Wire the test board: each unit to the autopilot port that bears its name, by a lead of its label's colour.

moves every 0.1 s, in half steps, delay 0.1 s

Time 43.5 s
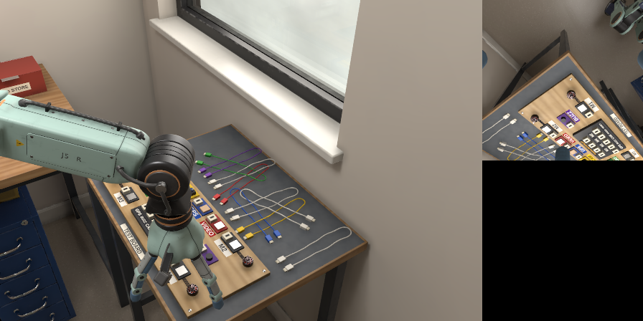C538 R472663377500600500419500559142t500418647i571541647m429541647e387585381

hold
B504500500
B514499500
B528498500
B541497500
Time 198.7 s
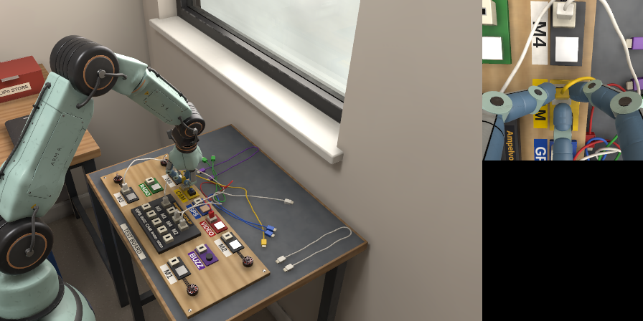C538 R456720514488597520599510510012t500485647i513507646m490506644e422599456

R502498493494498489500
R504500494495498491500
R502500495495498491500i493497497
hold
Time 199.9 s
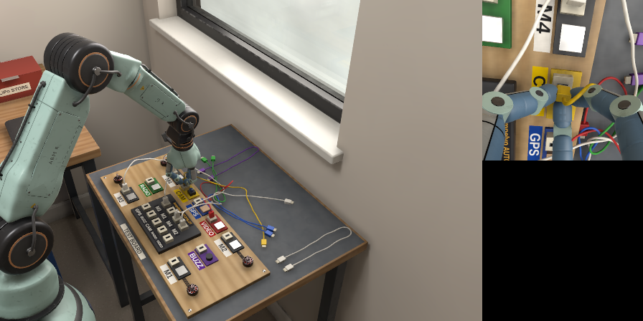C538 R457720512496599514598501519005t500487645i509510645m495502641e419597456

R495508498512492481500
R495508498510496486500
R498508501503498497500
R505508502493498509500
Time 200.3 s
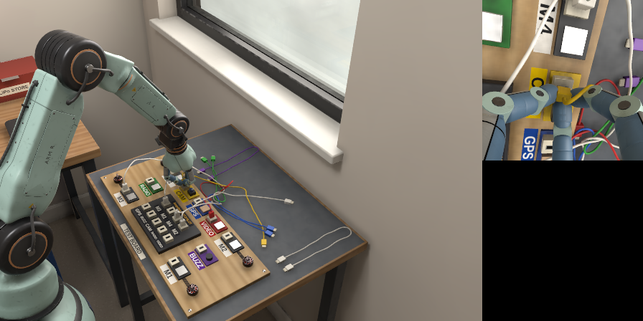C538 R456720512505598521597490524005t500487646i508510645m496502641e417595454

R508508504484498521500
R508510505483498528500
R507510506483498528500
R503510503489498517500
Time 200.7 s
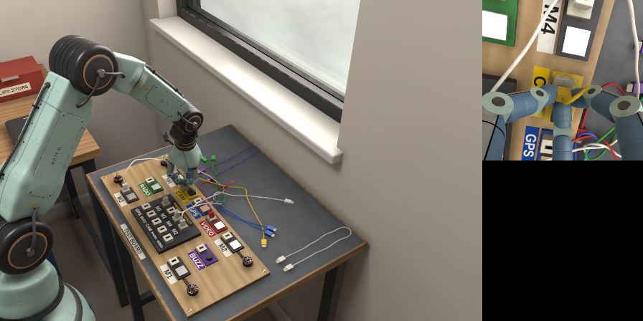C538 R457720513487599509596510525004t500487646i508510645m496502640e423601458

R501512502497498503500
R497512499507498489500
R495512498513498478500
R492512496516498475500
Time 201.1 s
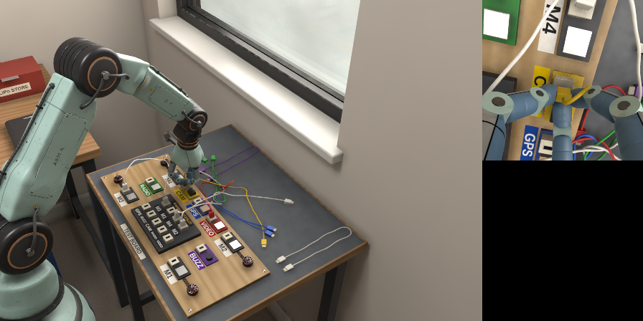C538 R457721513493599513596503527004t500487646i508510645m496502640e421599457

R492512496516498475500
R497512499
R501512502500500500500
R506512504490500514500
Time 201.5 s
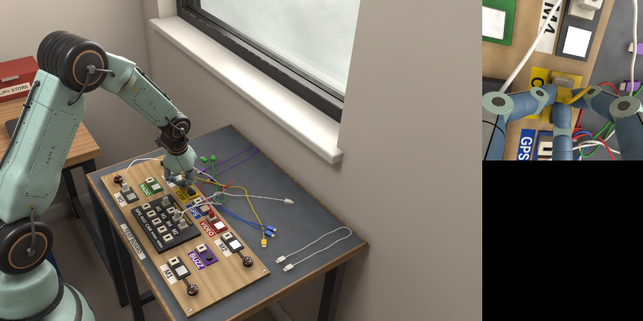C538 R456721512503598520596491528004t500487646i508510645m496502640e417596454

R506512504483500523500
R506514504485500523500
R504514505489500517500
R501512502498500501500
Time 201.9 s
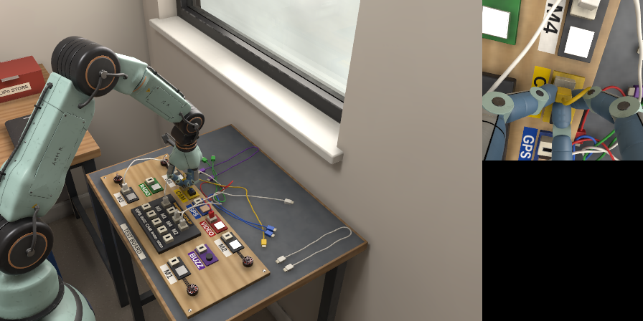C538 R457722513489599511596507529004t500487646i507510644m496501640e422600458

R497512499506502487500
R496512500507502489500
R498512501
hold
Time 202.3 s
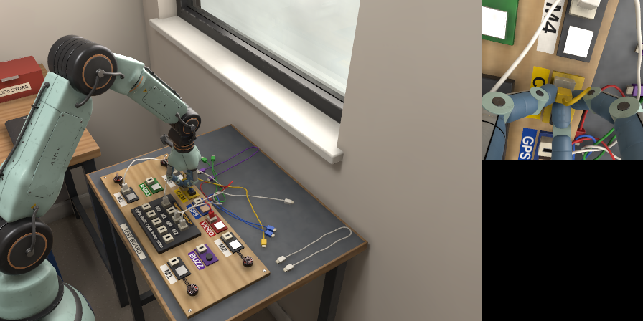C538 R457722512494599514596501528004t500487646i506510644m496501640e421599457

hold
R501512502497500503500t500515492i486485489m508497496
R503512501496498506500t500516491i485485488m509496495
R502514499500498500500
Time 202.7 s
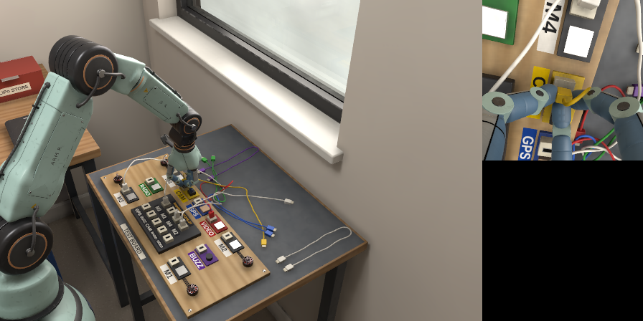C538 R457722512493599513596503528003t500487646i506510644m496501640e421599457

R500516500504498492500
R498514501504498492500
R499514503499500498500
R501514504492500512500
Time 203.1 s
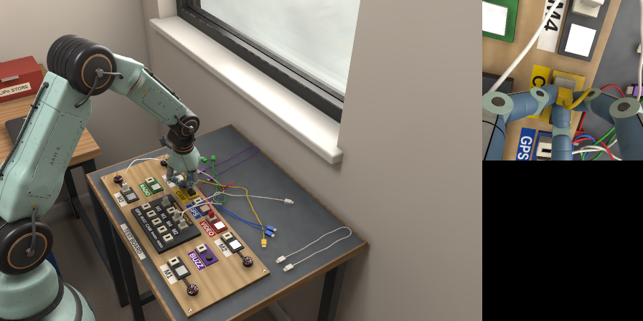C538 R457722512496599515595499530003t500487645i505511644m496501640e420599457

R504514505485500523500
R506514504483500528500
R504514505484500525500
R501514504489500517500
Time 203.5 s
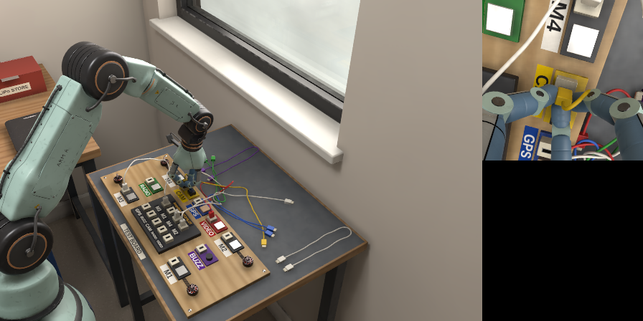C538 R457723512480598505594518529003t500487645i505511643m496500640e425604460

R499514503497500503500
R496514500507500489500
R494512500513500478500
R494512500515500473500
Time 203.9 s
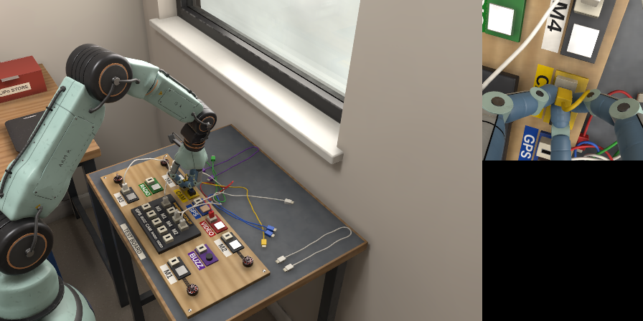C538 R457723512484598507594513530003t500487645i503511643m496500640e425603460

R496512500514500475500
hold
R501508504500500500500t500514493i492485493
R504508505492500512500
